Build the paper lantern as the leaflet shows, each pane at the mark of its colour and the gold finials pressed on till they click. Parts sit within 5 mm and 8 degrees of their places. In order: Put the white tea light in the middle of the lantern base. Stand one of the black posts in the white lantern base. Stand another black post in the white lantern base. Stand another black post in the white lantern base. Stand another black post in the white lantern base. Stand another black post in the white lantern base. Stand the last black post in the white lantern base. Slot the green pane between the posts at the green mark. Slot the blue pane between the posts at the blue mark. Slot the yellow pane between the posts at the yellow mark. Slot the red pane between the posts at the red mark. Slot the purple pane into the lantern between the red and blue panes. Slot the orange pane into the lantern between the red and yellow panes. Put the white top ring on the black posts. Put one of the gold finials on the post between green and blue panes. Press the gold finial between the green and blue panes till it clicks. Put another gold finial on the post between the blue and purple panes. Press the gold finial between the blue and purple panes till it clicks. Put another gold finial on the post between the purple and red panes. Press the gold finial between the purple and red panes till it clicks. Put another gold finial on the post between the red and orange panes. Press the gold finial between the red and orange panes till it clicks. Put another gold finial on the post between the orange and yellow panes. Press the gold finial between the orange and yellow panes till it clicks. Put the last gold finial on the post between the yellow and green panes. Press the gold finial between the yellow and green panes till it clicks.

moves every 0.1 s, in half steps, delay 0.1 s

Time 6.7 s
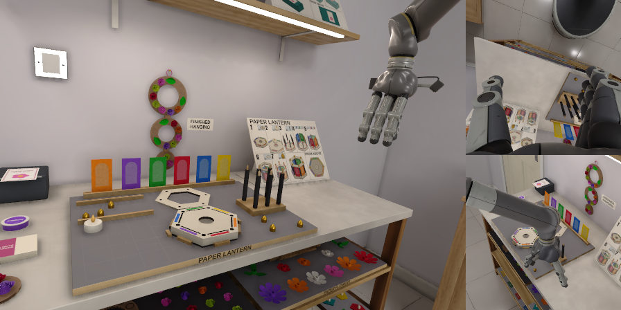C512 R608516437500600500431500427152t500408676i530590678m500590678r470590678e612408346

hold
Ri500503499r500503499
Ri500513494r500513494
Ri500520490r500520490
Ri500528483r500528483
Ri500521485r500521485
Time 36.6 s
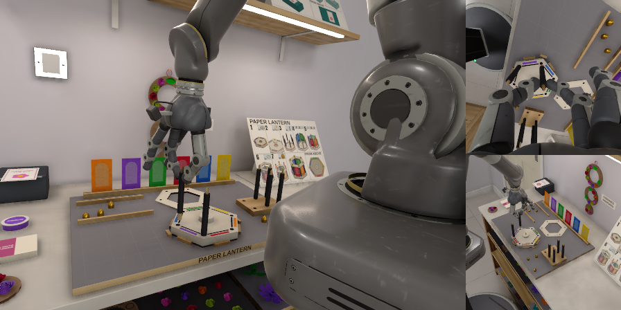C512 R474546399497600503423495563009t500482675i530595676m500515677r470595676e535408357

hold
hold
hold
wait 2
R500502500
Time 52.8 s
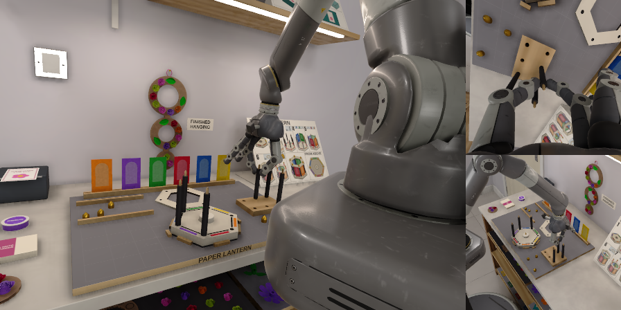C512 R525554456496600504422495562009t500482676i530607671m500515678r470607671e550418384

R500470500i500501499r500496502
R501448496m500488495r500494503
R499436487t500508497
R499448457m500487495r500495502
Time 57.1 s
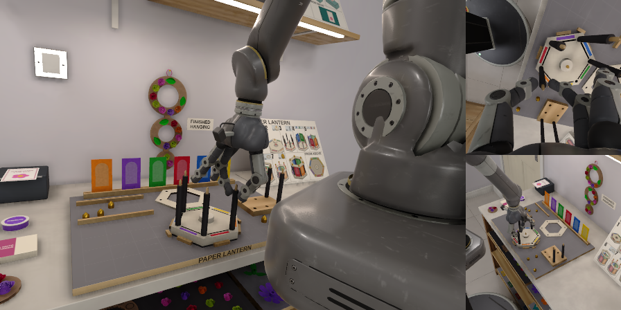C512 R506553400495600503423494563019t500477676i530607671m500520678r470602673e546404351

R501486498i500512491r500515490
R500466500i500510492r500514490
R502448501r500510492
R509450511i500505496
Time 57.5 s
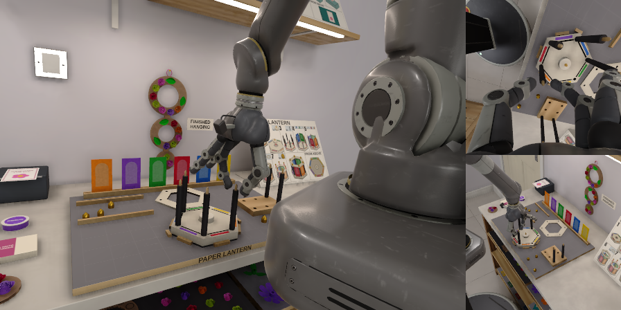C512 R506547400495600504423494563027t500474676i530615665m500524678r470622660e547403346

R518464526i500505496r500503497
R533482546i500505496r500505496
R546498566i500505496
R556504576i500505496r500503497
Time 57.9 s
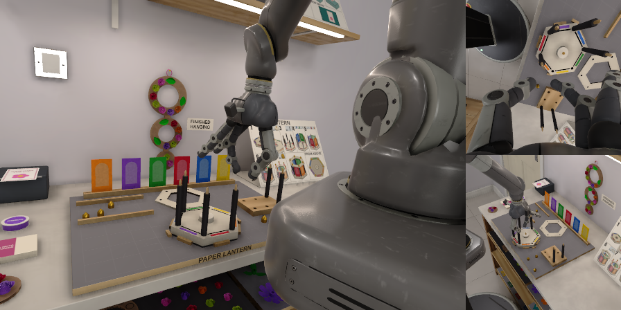C512 R512540407495600503423494563027t500474676i530618663m500525678r470623658e549403341

R558504580i500505496
R558504577501500498500i500504496e514510555
R558504577
R558504580
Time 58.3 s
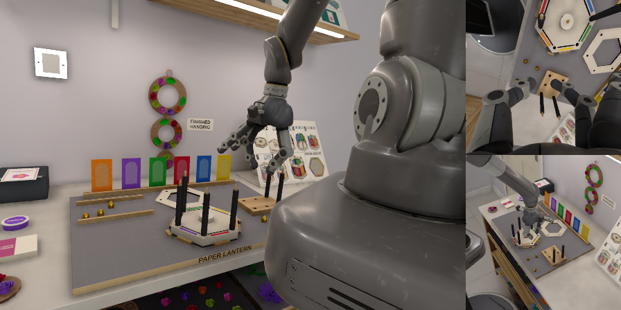C512 R525541425495600503423495563027t500474676i530623658m500525678r470625657e551404353

R557506578
R555504575
R553504571501500498500
R542502555
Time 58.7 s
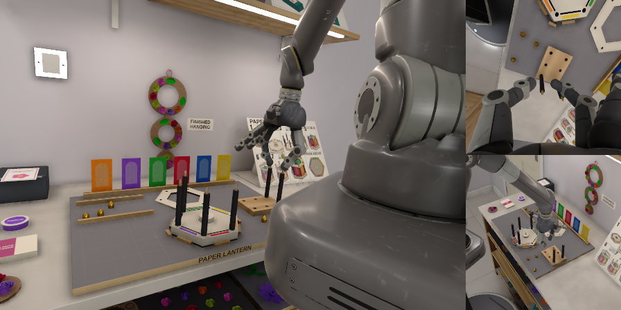C512 R538542442496600503423495563027t500474676i530624657m500525678r470625656e555408365

R527502537
R513500519
R504500505
hold
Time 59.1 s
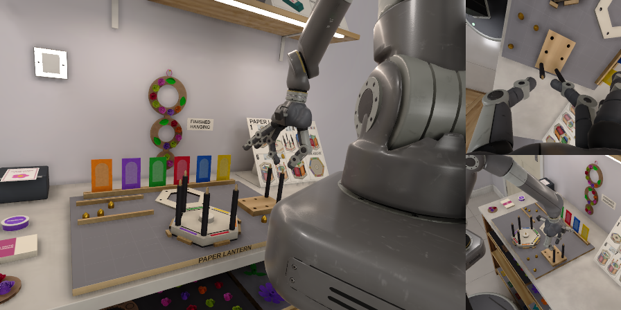C512 R543543449496600503423495563027t500474676i530624657m500525678r470625656e557411372

hold
hold
hold
hold
R500514500
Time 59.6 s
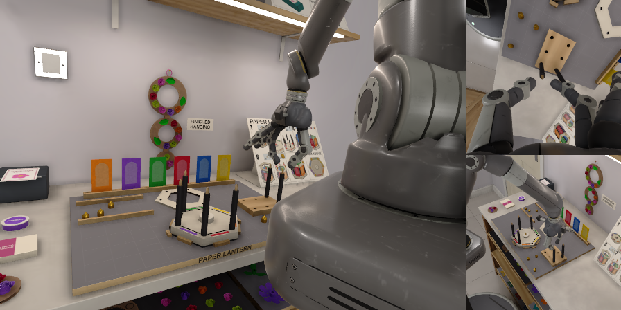C512 R543543449496600503423495563027t500474676i530624657m500525678r470625656e557411372

R500530500t500504500m500496500
R499542502
R500544500t500504500m500495500
R501532498t500504500m500495500
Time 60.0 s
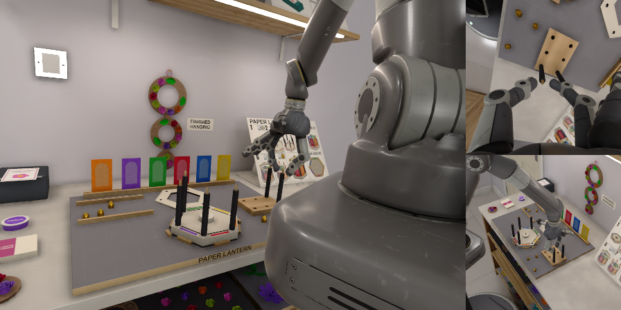C512 R543550449496600503423495563021t500477676i530625657m500521678r470625656e557413375

R501518498t500504500m500495500
R500508500t500504500m500496500
Rt500502500i500499501m500496499r500499501
Rt500502500i500501500m500499500
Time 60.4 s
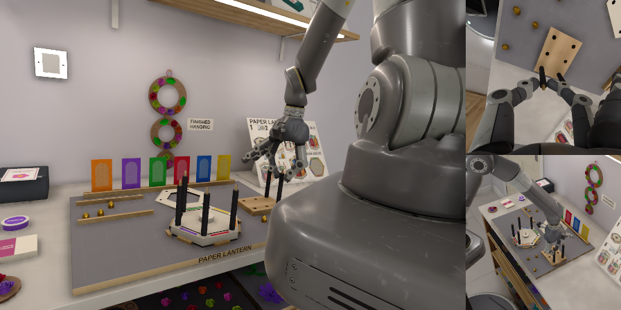C512 R543554449496600503423495563012t500481676i530624657m500516678r470625656e557414378

Rt500502499i500499501m500496498
Rt500506498i500494505m500490497r500494505
Rt500509496i500491507m500486494r500493506
Rt500508497i500492506m500487495r500492506
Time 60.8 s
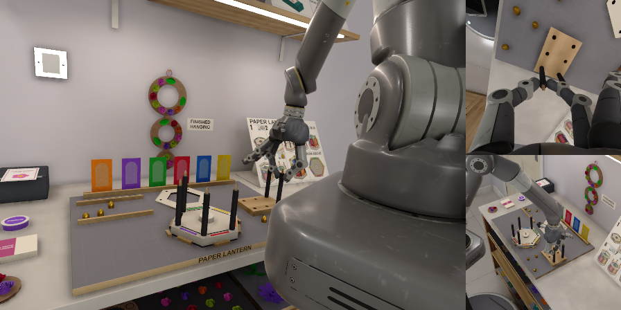C512 R543554449496600503423495563010t500482675i530618662m500515677r470622660e557414378

Rt500509497i500495504r500492506
Ri500498502r500492506
Ri500499500r500492505
R500498500t500508497m500487495r500492505
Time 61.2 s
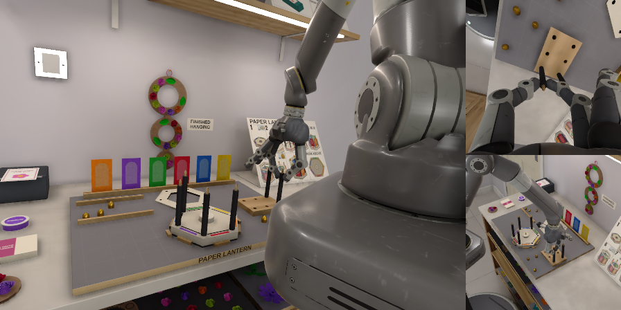C512 R543554449496600503423495563009t500482675i530609669m500514677r470612667e557414378

R500488500i500497502r500492505
R500476500i500494504r500492505
R498454499r500492505
R492436494i500498501r500494503
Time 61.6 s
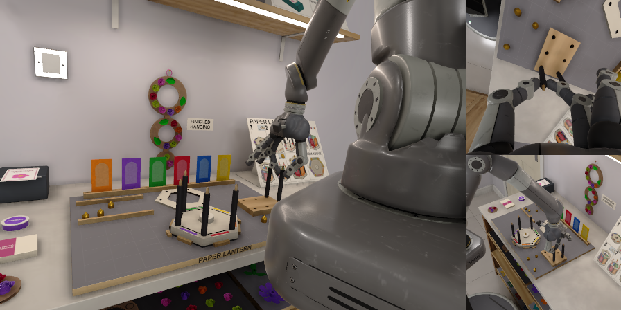C512 R543550449496600503423495563009t500482675i530605672m500514677r470602673e557413377

R473446476
R452468457i500500499
R431490445i500498501r500497501
R423506436i500497502
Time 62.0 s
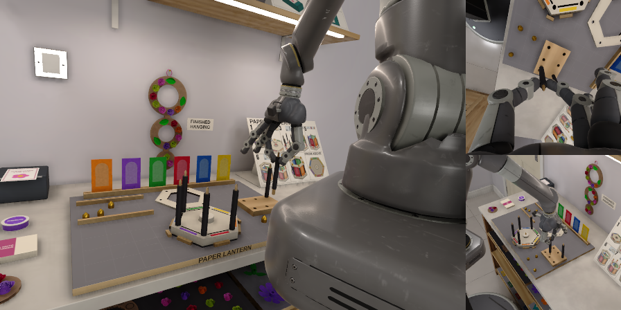C512 R535540443496600504423495563009t500482675i530603673m500514677r470597675e554409367

R421516432500498500500i500495502
R420520434i500497501
R420520434
R426518439i500497501
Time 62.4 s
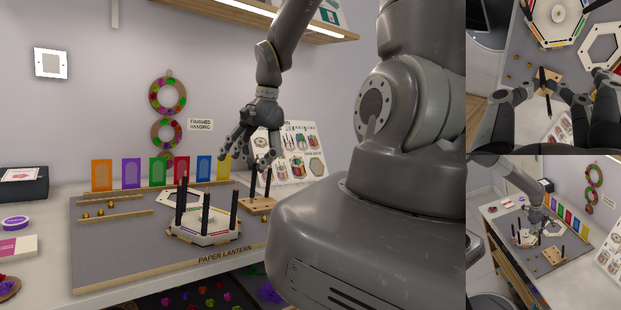C512 R517544428496600504422495562009t500482675i530598675m500514677r470595676e549406360

R444514452
R464510468
R483504485
hold
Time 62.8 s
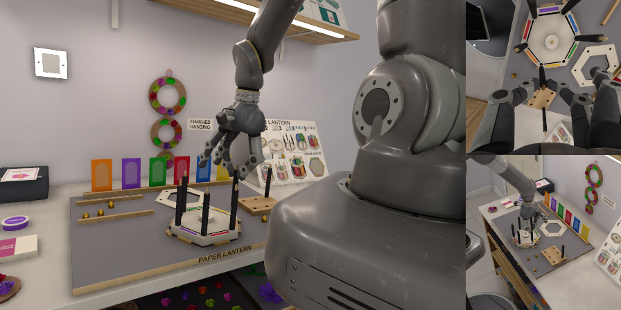C512 R506546418496600504422495562009t500482675i530596676m500514677r470595676e545406358

hold
hold
hold
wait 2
R500502500
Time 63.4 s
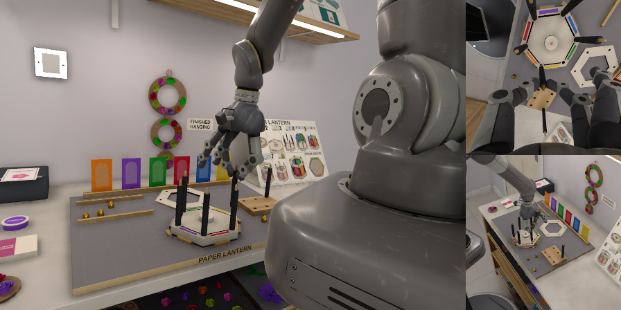C512 R506546418496600504422495562009t500482675i530596676m500514677r470595676e545406358

R498504499
R498508499
R500508500
R502508501
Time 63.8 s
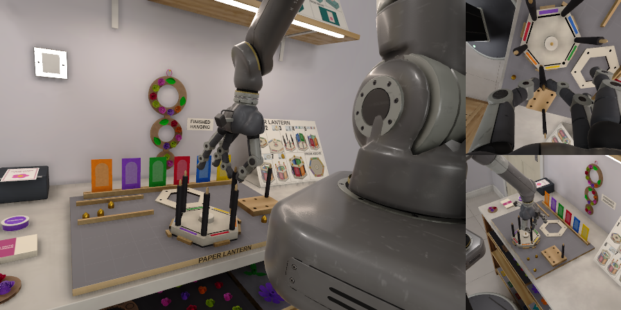C512 R506548418496600503422495562009t500482675i530596676m500514677r470595676e545406359

R500510500
R500510500
R500508500
R500508500
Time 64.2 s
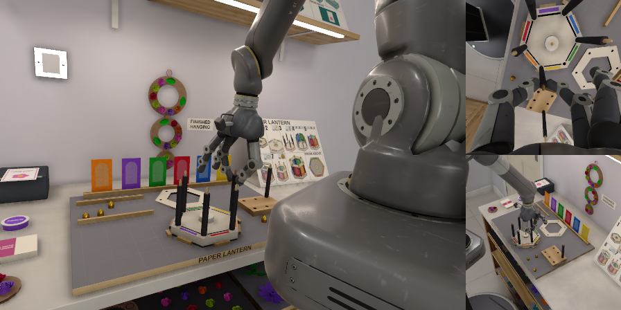C512 R506550418496600504422495562009t500482675i530596676m500514677r470595676e545407360

R500510500
R500510500
R500510500
R500508500t500504499m500494498
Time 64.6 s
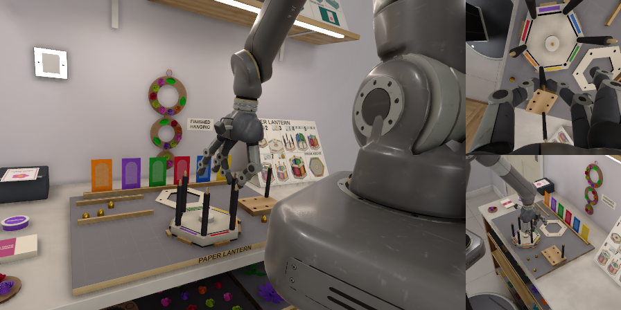C512 R506552418496600504422495562009t500482675i530596676m500514677r470595676e544408362

R500504500t500501500m500499500
R500502500t500498500m500501500
Rt500497500m500502500
Rt500496499m500503499
